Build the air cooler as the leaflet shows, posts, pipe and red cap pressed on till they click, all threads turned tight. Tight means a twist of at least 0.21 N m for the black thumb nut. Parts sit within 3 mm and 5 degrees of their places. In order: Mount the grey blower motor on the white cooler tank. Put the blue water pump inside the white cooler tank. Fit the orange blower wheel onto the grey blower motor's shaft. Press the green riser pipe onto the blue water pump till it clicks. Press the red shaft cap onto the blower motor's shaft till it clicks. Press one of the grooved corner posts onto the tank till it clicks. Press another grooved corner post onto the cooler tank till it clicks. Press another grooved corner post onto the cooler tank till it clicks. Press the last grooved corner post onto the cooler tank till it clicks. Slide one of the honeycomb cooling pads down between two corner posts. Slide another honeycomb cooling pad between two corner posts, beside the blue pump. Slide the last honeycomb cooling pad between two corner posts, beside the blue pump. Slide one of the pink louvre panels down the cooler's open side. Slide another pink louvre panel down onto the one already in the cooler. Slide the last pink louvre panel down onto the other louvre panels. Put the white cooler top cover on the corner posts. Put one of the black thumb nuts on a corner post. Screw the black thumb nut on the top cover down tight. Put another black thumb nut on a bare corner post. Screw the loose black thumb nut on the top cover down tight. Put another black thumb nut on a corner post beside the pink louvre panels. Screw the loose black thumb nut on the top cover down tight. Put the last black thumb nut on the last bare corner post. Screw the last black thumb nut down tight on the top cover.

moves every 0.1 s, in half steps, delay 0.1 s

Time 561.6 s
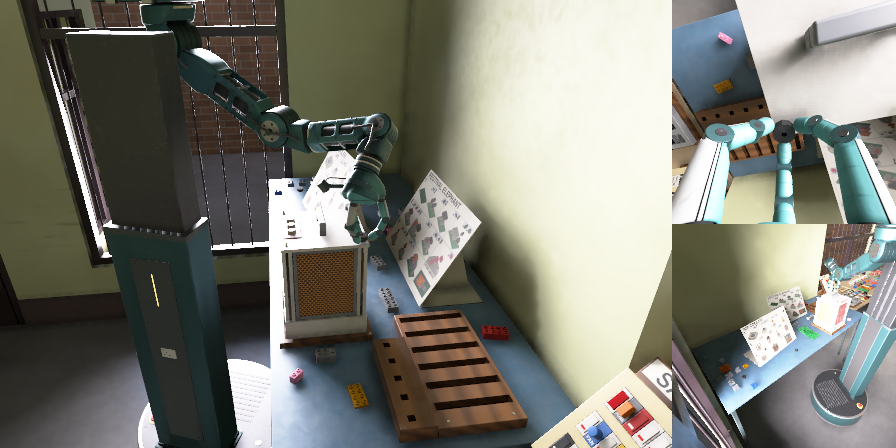C526 R516625491500600500542500591028t500477651i519511652m481511651e462575532

R498502501500400500500
R497502499498400501500t500499501i502501501m499501501
R497500499500402500500
R498500501500402500500
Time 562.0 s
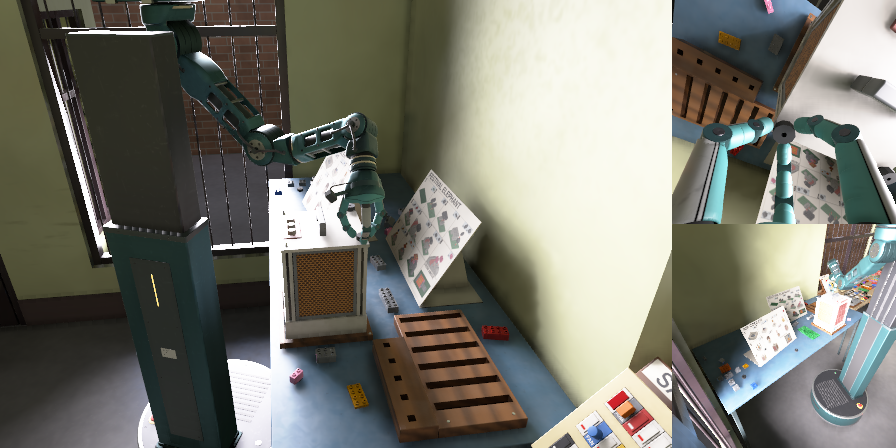C526 R515626491500600500473500596031t500476652i520512652m480512652e453586534

R500500500500402500500t500499500i501501500m499501500
R499500498500408500500t500499500
R499500498499440498500
hold
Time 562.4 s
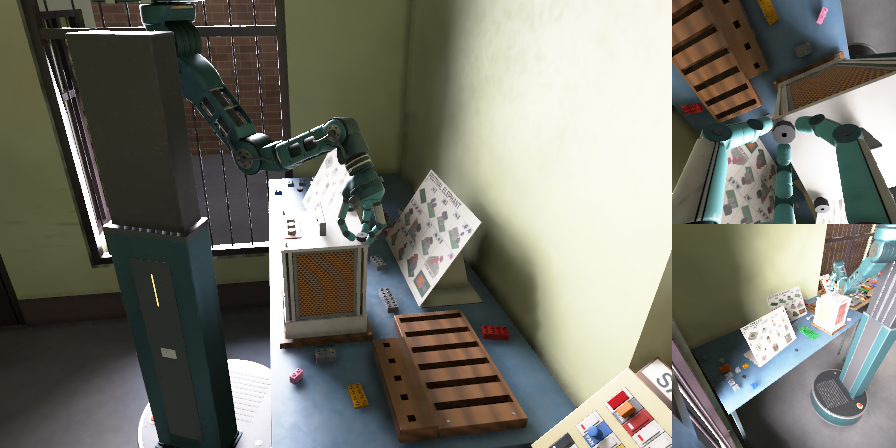C526 R515625491500600500423500564033t500475652i521512652m479512652e447590532

hold
hold
Rt500504500i497498500m504498500
hold
R499500498500504500500i497498500
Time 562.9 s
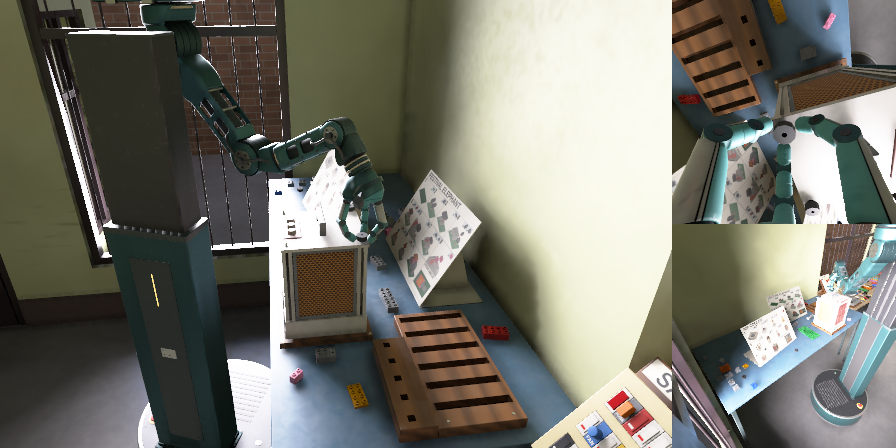C526 R515626491500600500422501563028t500478652i520511652m481511652e447590532

R499500498500514500500
R500500500501544502500t500505498i493496497m507496497
R501500502501576502500t500509496i488493494m513493494
R501500502500594500500t500509496i488493494m514492493
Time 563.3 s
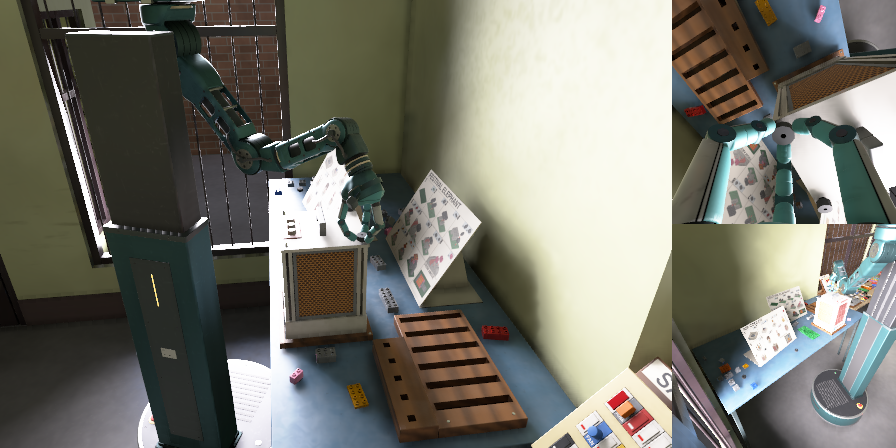C526 R515626491500600501444499583023t500480651i517510651m483510652e449589533

R501498502499598498500t500507497i490494495m511494494
R502498499498600501500t500508497i489494495m512493494
R502498499498600501500t500510496i488493494m513492493
R502498499500598500500i487492493m514492492
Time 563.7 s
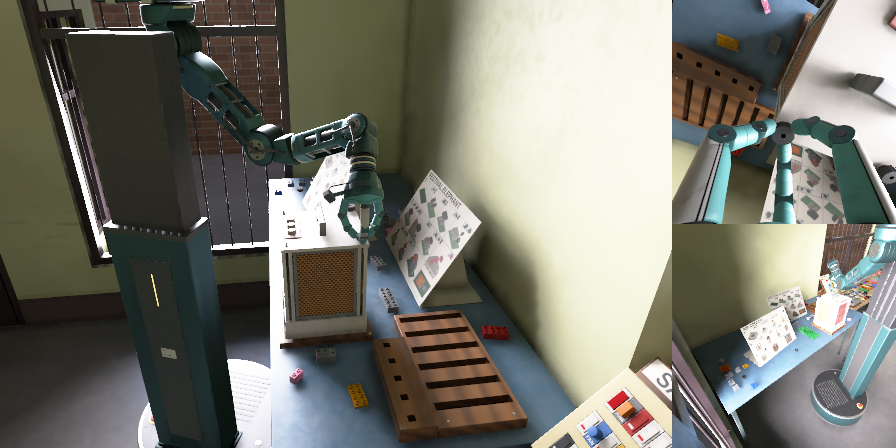C526 R515626491500600500511500599022t500481651i516509651m483510652e458582534

R502498499500598500500t500510495
R502498499500600500500
R501498497500594500500
R499496498501560502500
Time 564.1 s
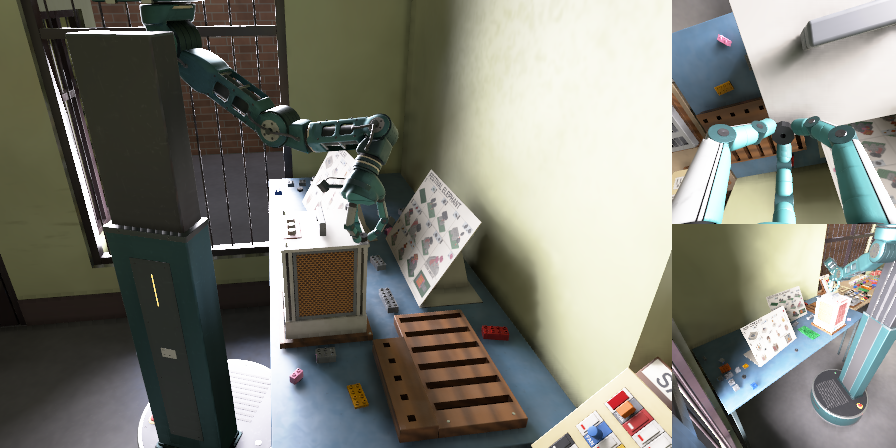C526 R515626491501600499572500570021t500481651i516509651m484509651e467567529

R499496498501524502500
hold
hold
Rt500508497i490494495m510494495
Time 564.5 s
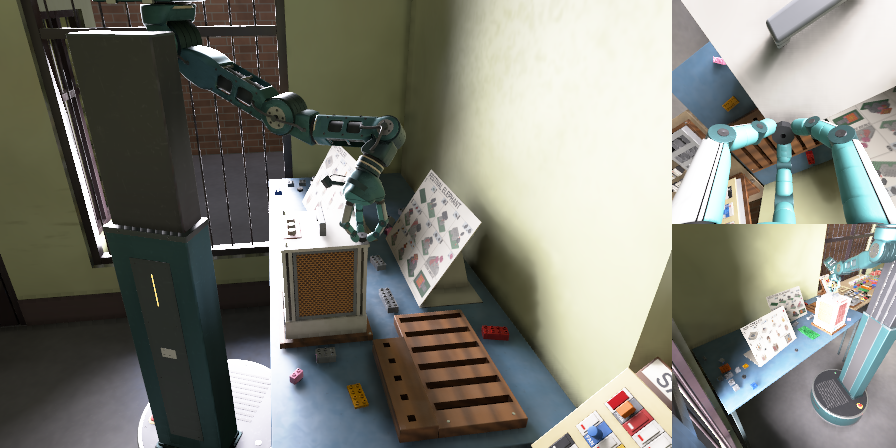C526 R515626491500600500579500562021t500481651i516509651m484509651e469563528

R499498498500498500500t500503499i497498498m504498498
R499498498500496500500t500499500i501500500m499500500
R499498498500488500500t500499500
R499498498502456499500t500498500i501501500m499501500
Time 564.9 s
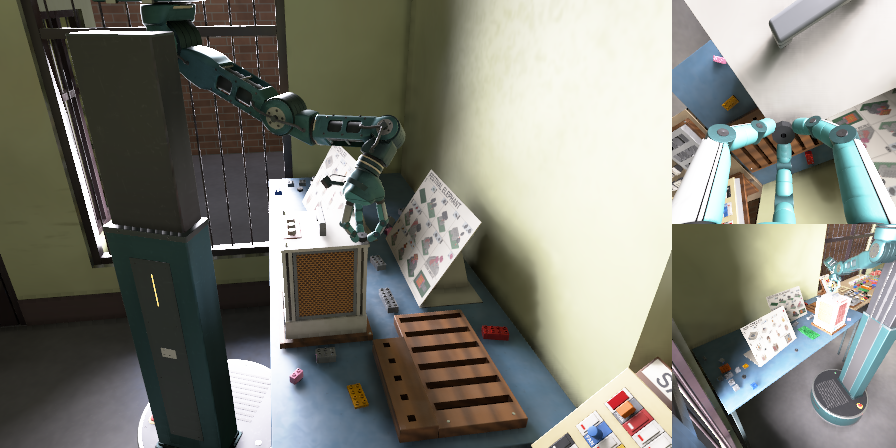C526 R515626491500600500576501565025t500479651i518511652m482510652e468564528

R500500500502422499500t500498500
R498500501500404500500m499501500
R498500501500402500500
R498502501500402500500t500501500
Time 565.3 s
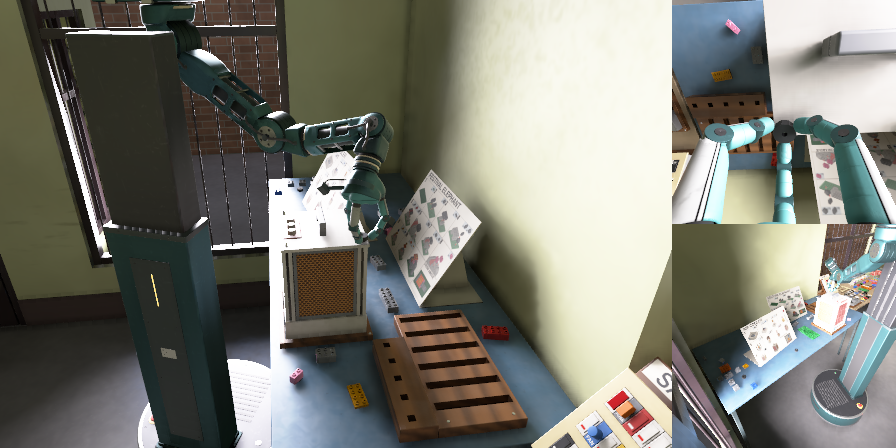C526 R516625491500600501525499597028t500477652i519511652m481511652e460579533

R497502499499402498500
R497500499499402498500
R500500500500402500500
R500500500500400500500t500499500i501501500m499501500
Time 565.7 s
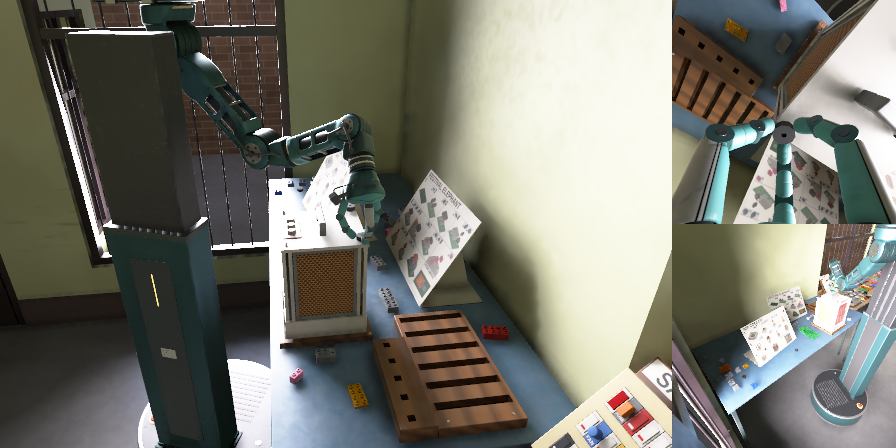C526 R515626491500600500457500590027t500478651i519511652m481511652e451588534

R499500498500408500500
R499500498499440498500
Rt500499500i501501500m499501500
Rt500498501
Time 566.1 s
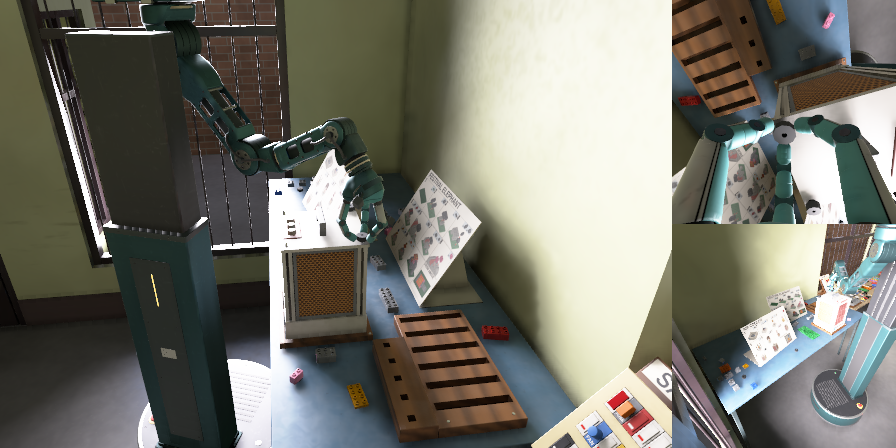C526 R515626491501600500422501563030t500477652i520512652m480512652e447590532

Ri502501501m498501501
Rt500501501i499499501m501499501
Rt500505500i497498500m503498500
R498500501501502502500i496498500m504498500
R498500501500504500500t500503499i496498499m504498499
R500500500500512500500t500506497i492495496m508495496
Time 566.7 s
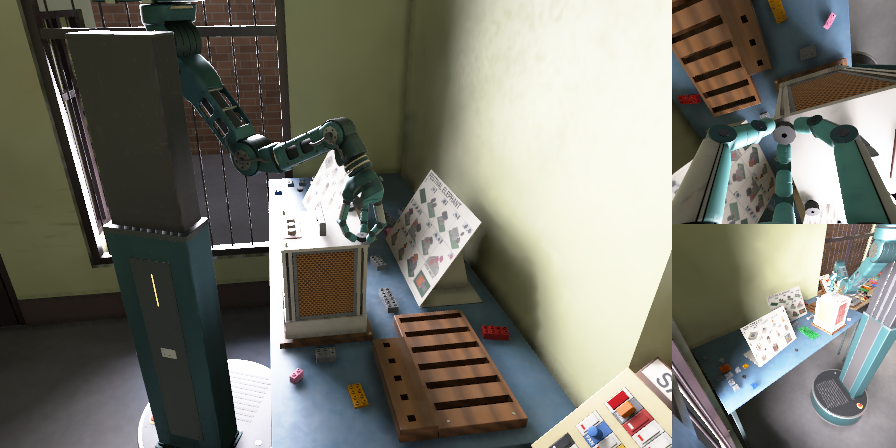C526 R515626491500600500423500564025t500479653i518511652m482511652e447590532

R498500501500544500500t500510495i487493493m513493493
R498500501500578500500t500510495i487492493m513492493
R500498500500596500500t500510496
R501498502500598500500t500510496m514492493
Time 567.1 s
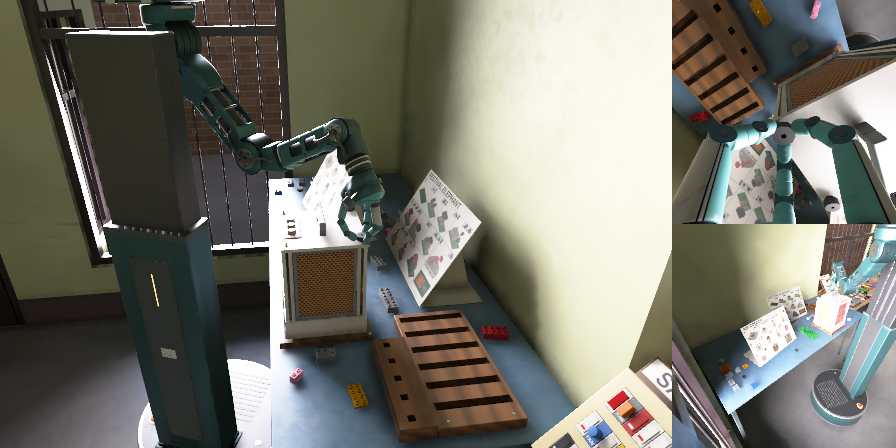C526 R515626491500600500452500588022t500481651i516509651m483510651e451588534

R501498502498598501500t500511495i487492493m515491492
R500498500500598500500
R500498500500598500500
R500498500500600500500
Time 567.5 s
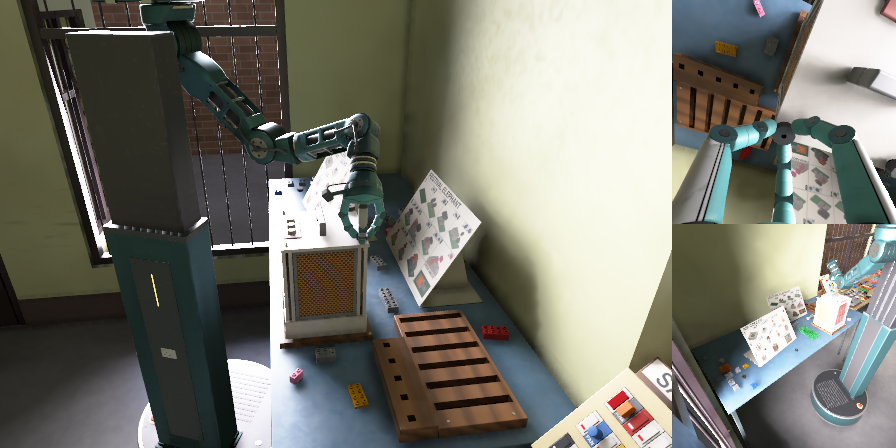C526 R515626491501600500520500598021t500481651i516509651m483510651e460579533

R503498501500600500500
R502498499500592500500
R500496500500560500500
hold
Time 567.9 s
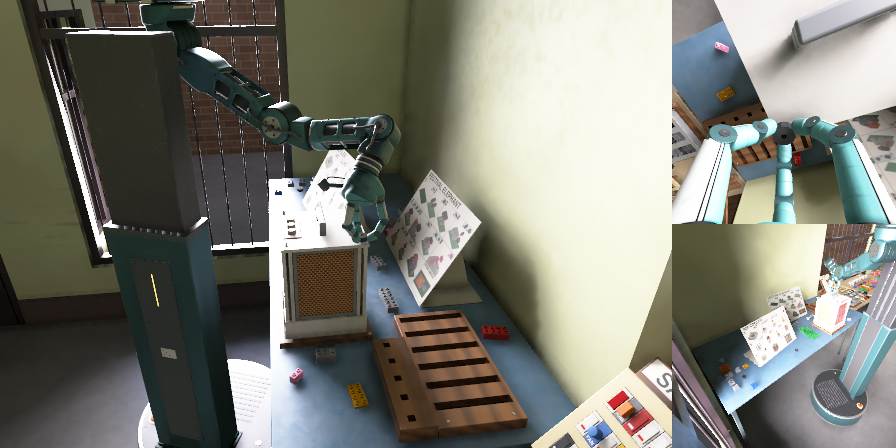C526 R515626491500600500576500565021t500481651i516509651m483510651e468564528

R500498500500504500500
hold
hold
hold
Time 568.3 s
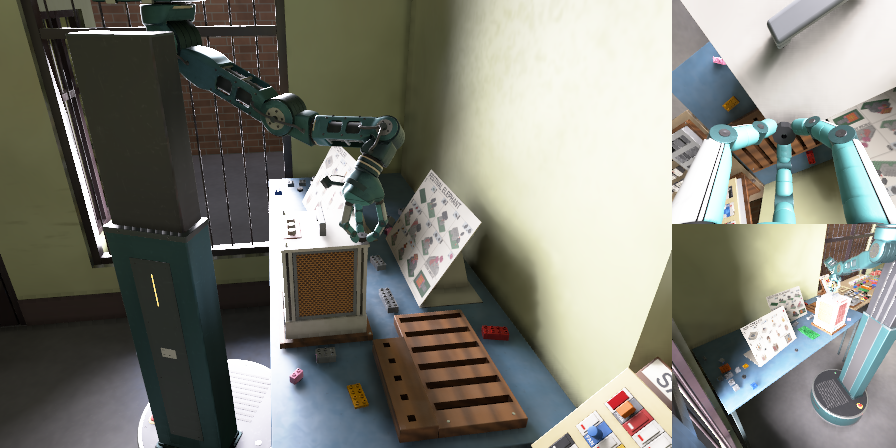C526 R515626491500600500579500562021t500481651i516509651m483510651e469563528

hold
R502496499
hold
hold
Rt500508497i490494495m511493495
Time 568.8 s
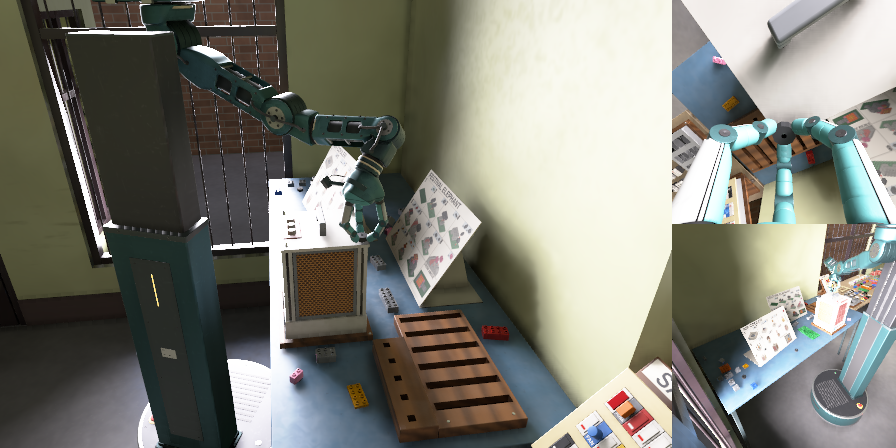C526 R515626491500600500579500562022t500481651i517510651m483510652e469563528

R502496499500498500500t500503499i496498498m504498498
R502496499500496500500t500499500i501500500m499500500
R502498499500488500500m499501500
R502498499500456500500t500498500i501501500m498501500
R500500500500422500500i501501500m498501500
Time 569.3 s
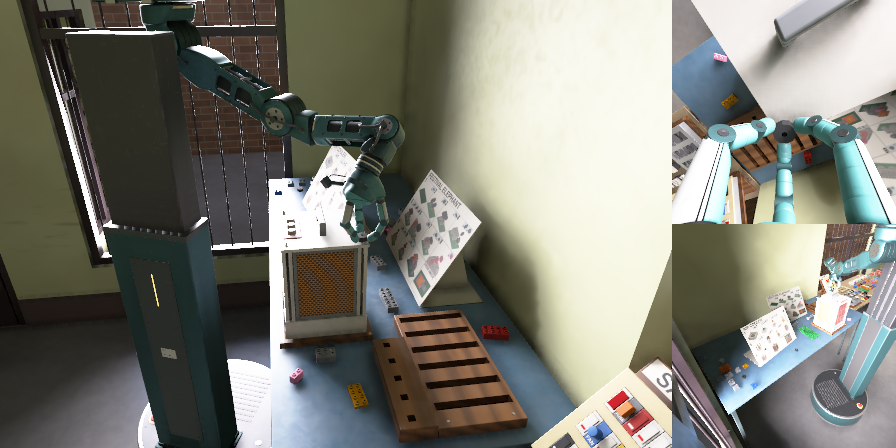C526 R516625491500600500570500572026t500478652i519511652m482510652e467566529

R498500501500404500500t500499499i501500499
R497502502500402500500
R497500502500402500500
R497500499500402500500
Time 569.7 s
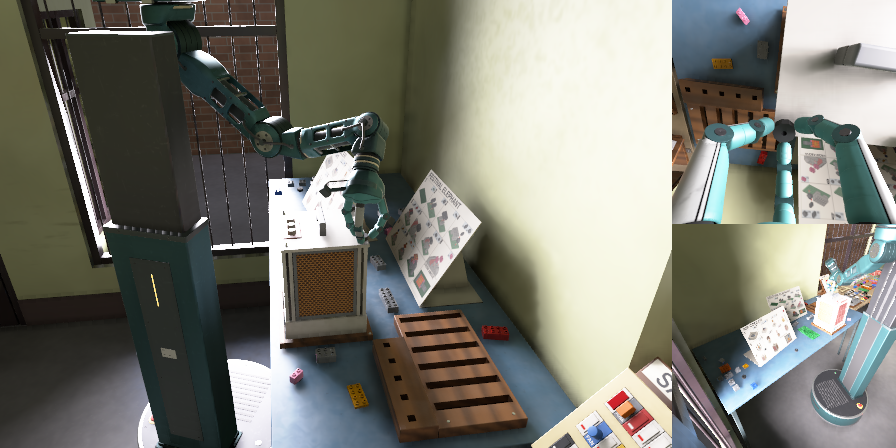C526 R516625491500600500508500600029t500477651i520511651m481511652e458582534

R499500498500400500500
R499502498500402500500t500499501m499501500
R497500499500402500500t500498501i501501501
R497500499500408500500m498501500
